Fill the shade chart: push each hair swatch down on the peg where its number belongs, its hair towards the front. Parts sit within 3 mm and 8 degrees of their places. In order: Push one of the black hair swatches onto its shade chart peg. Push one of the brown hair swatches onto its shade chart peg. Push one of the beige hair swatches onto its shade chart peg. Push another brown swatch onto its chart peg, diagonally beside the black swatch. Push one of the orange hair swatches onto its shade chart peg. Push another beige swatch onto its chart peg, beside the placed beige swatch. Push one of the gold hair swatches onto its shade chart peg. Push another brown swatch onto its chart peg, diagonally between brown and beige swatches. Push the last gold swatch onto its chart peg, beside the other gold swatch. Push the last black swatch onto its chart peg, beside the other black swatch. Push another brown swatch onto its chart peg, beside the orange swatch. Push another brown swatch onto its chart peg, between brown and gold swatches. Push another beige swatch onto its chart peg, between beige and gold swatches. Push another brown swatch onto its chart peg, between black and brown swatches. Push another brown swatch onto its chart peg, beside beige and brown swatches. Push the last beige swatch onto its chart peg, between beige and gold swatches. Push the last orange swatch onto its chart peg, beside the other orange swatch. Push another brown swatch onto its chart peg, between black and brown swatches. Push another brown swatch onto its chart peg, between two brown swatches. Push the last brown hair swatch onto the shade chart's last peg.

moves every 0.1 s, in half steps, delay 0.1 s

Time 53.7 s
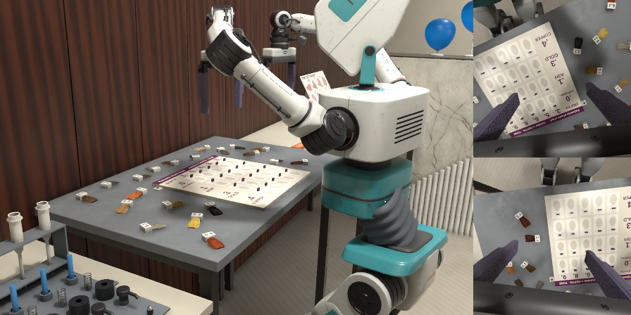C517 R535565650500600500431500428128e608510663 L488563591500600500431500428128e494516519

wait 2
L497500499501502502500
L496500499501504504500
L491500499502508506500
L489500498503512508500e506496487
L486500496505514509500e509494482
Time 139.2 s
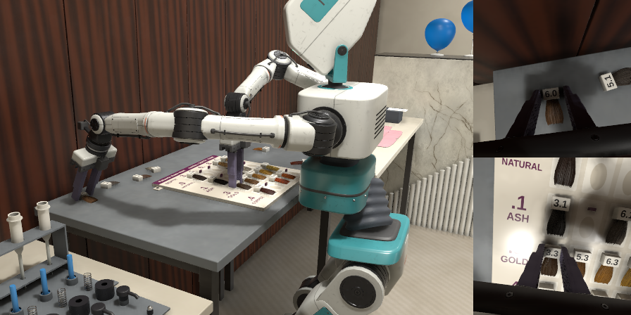C517 R499626599500600499548501588032e534536662 L381628577462590522550500586041e471560524

hold
R500498500
R503482501 L500484500
R503464501 L501466502
R500460513 L509454507
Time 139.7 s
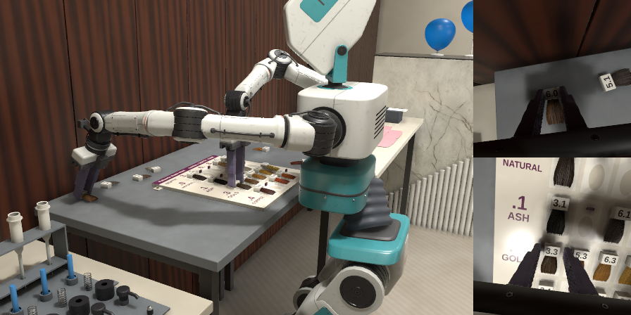C517 R499624600500600499548501588043e535535662 L381626577462590522550500586029e471559523

R499468528502498499500 L520456516
R500476553500494500500 L542464530
R499482581500490500500 L566474544
R500488602500490500500 L584482557
R501492612500488500500 L590490564
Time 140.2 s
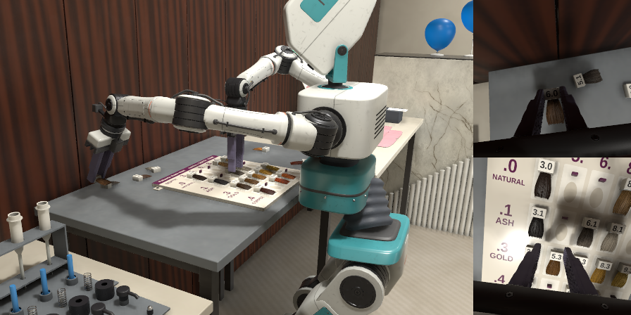C517 R499616614500600499543501590043e541532672 L393616586461590522550501586029e473551519

R500494614502488499500 L593498567501500497500
R499494613502488499500 L596500568
R499486613502488499500 L595500566e504472524
R499474613502488499500 L593500567499498498500
R499468611500490500500 L593500567
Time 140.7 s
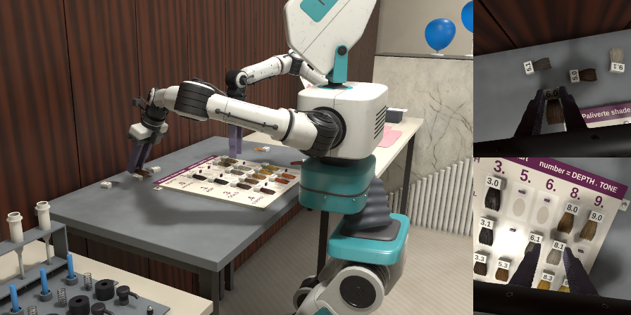C517 R498613646500600500532500595043e555535691 L419615604461590522550500587029e474544520

R499466611500490500500 L593500567
R499466611502488499500e545500526 L593500567
R498468609502488499500e536498519 L593500567
R500474596502490499500 L593502565
R500478578503492501500 L593504567
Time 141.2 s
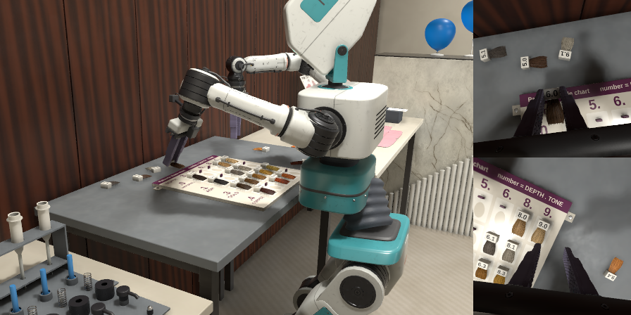C517 R498604676500600499522501597043e568537701 L445615623462590522549500587029e476538533

R498484556503494501500 L593508567e522484575
R499490534 L593512565500498500500e525488578
R501496515502498499500 L581516556e524496568
R499498504 L567518546
R498500501500500500500 L545514533
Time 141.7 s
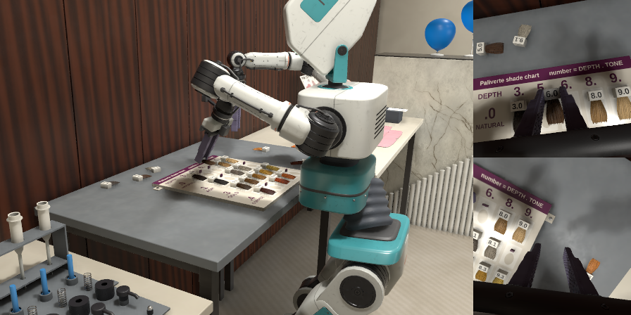C517 R498601687500600500518500598043e571538703 L469618640461590521548501588029e482535554

L528510520
L514506510
hold
hold
hold
hold
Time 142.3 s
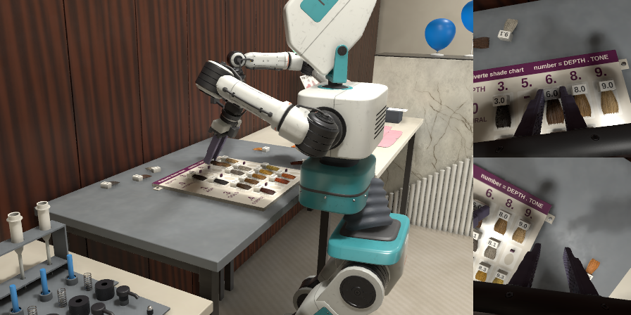C517 R498601687500600500518500598043e571538702 L475620644462590521548500587029e484536560

L498508501500498500500
L496514501
L498516501500498500500
L500514500
L500516500
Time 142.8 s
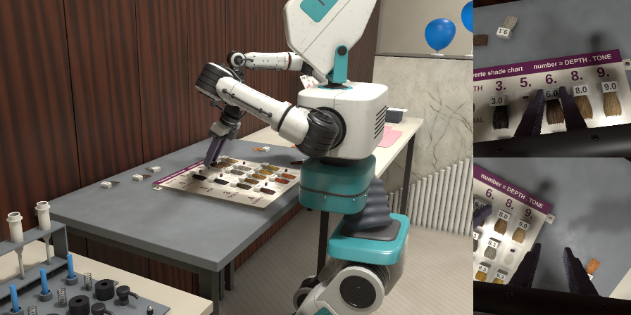C517 R498601687500600500518500598043e571538702 L474623644461590521547500588029e484538561

L500520500
L500526500
L500530500
L502528499
L501520497
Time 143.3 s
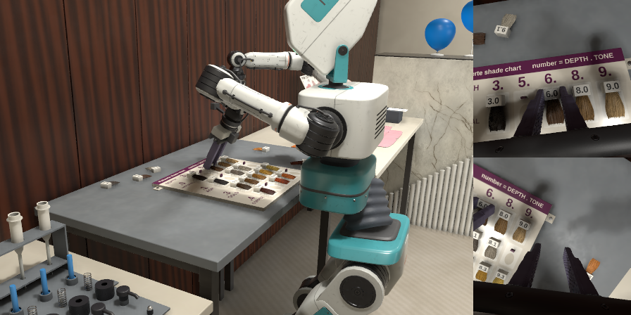C517 R498601687500600500518500598043e571538702 L474625645460589521547500588030e484539562

L501510497
L501500497
L502498499
hold
hold
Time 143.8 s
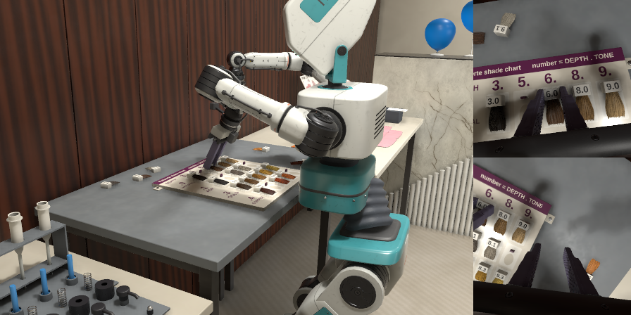C517 R498601687500600500518500598043e571538703 L474625645461590521547500588030e484539562

hold
L502498499500500500514
hold
hold
hold
L497496499
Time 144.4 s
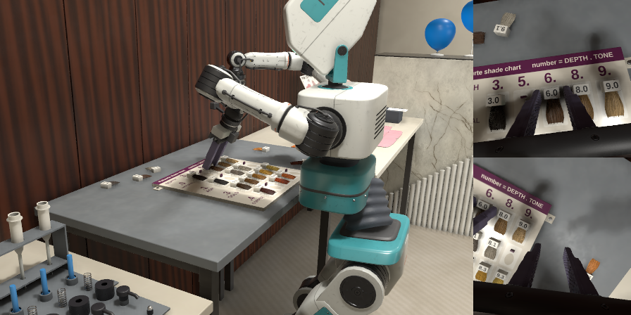C517 R498601687500600500518500598043e571538702 L475625644461590521547500588044e484539562

L497480499
L497466499
L492470488499502496500
L478480474495506493500
L459486451491514486500
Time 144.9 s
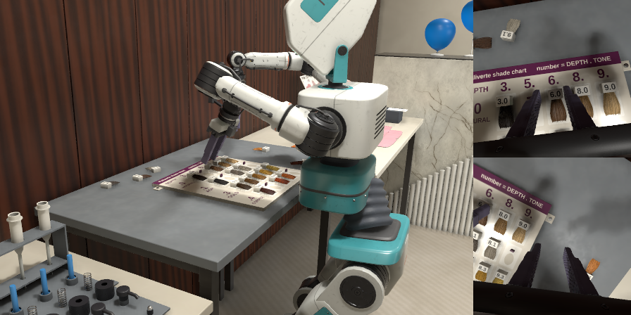C517 R498601687500600500518500598043e571538702 L473619642463591520548500588044e483537559

L443486429486520479500
L434476415485522476500
L432462414483522476500
L431454412481524477500
L432450416480524479500
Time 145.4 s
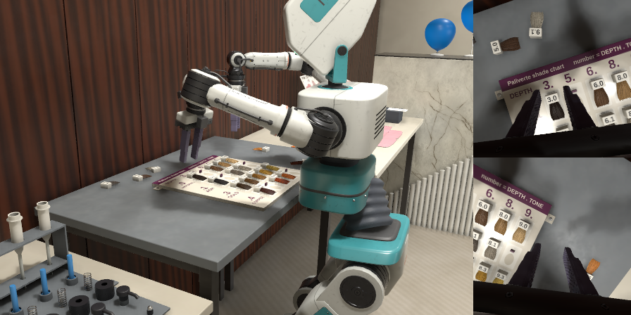C517 R498601687500600500518500598043e571538702 L456611622485598513564499577044e476539540

L443456427481520483500
L454464442485516488500
L469476460489512493500
L481486477492506496500
L492494490
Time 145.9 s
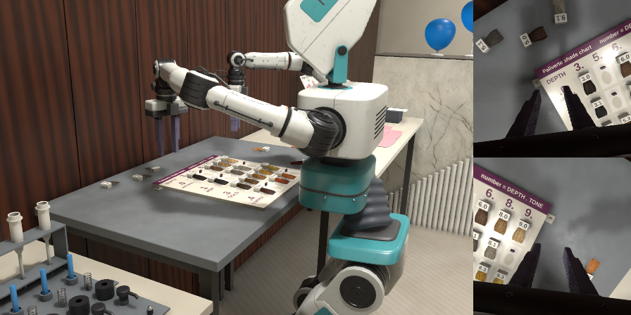C517 R498601687500600500518500598043e571538702 L444602606499600502575499566044e476540536

hold
hold
L500500500500500500500 B500500499
B499500491
B499500475
R503500501 L501500504 B498500458
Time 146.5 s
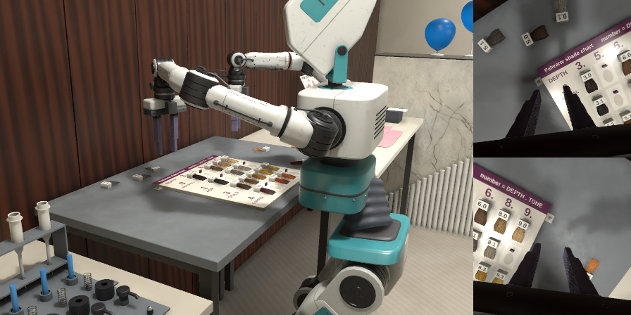C517 R499601688500600500519500598043e573538703 L443601606500600500576499565044e476540538

R503500503 B497500446
L501500504500502500500 B496500438
B496500436
R502500499 B496500439
B497501447
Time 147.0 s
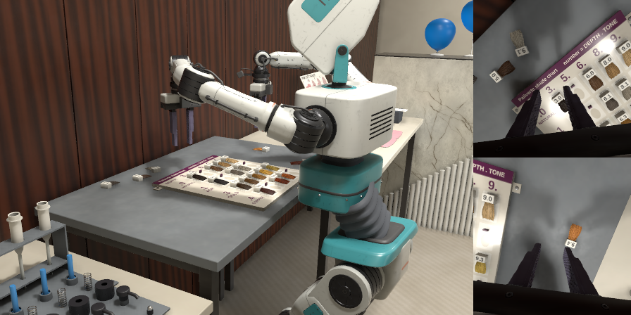C517 R526601703500600500539500592043e601538702 L454601634501600500588499547044e471540561

B497501460
R497500499 L497500497 B498500477
R497500499
R496500499 L497500497
hold
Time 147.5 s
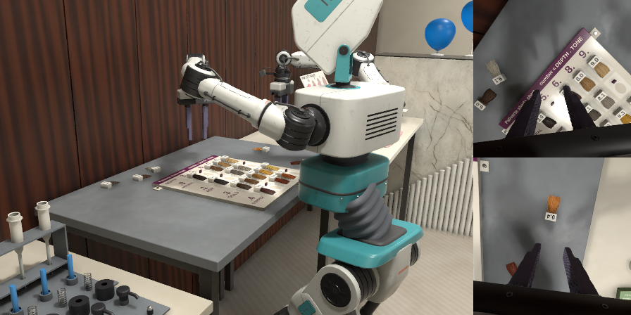C517 R543601709499600500551500586043e618538698 L464601650500600500593500536044e471540575

hold
L503500501
hold
hold
R494508502 L487508498502496499500
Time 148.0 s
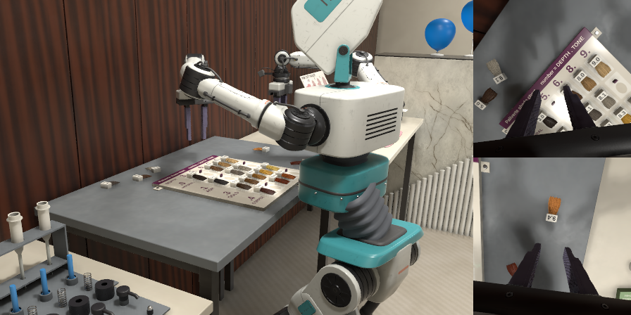C517 R543601708500600500550500586043e617538698 L463601649500600500593499536044e471540574

R485520505500502500500 L471518495503492501500
R472540512 L444534490505486502500
R463556515500504500500 L419550486508478504500
R461568516500504500500 L403560483510474505500
R465570514500504500500 L399562483511474507500
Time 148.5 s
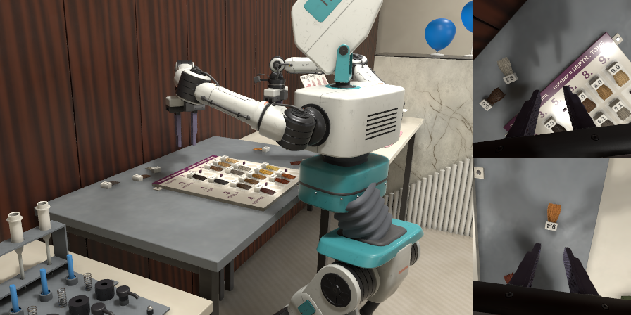C517 R537609711500600500552500585043e611541699 L451608647499600504589499546044e468544571

R472558512 L407554484509476507500
R480542509501502502500 L423544487506480506500
R489522506 L448528491504486505500
L468516494503490503500
R500500500 L485506499
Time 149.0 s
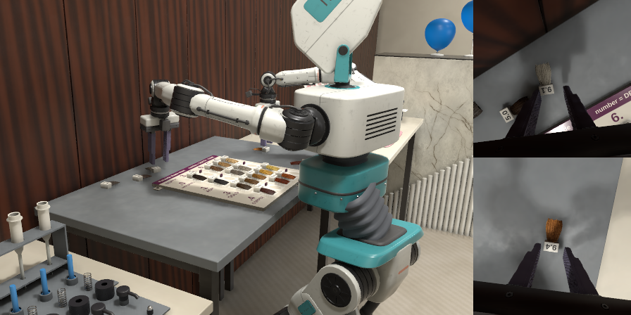C517 R530623713500600499554500584043e604548699 L429622643492599510578500563044e465552567

hold
hold
hold
L500508500
L499518498
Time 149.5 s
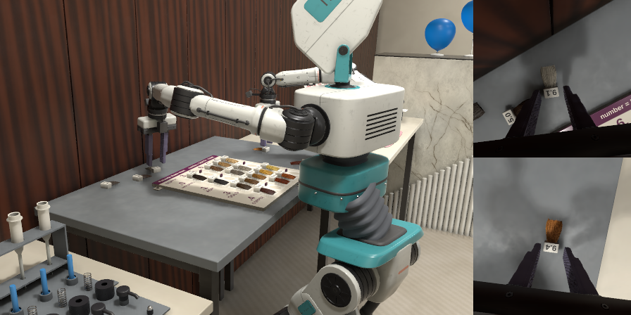C517 R530623713500600500554500584043e604548699 L427622643492599511576499565044e465553567

L499524498
L500526500
L500522500
L500514500501500502473
hold
